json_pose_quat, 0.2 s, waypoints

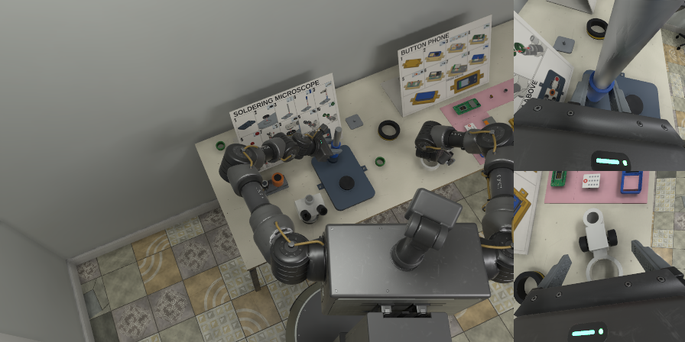R 617 -328 81, 40 -47 -79, -76 -64 0, 110. L 622 74 119, 31 -72 -62, -92 -40 0, 35. Base. Camera -236 277 1704, 43 6 -90, 1 -100 -6
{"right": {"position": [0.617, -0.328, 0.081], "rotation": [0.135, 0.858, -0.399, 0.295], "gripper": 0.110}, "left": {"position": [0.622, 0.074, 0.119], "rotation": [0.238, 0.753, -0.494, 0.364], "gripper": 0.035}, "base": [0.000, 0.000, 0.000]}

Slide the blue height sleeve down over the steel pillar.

{"left": {"position": [0.621, 0.074, 0.100], "rotation": [0.237, 0.754, -0.493, 0.364], "gripper": 0.022}}
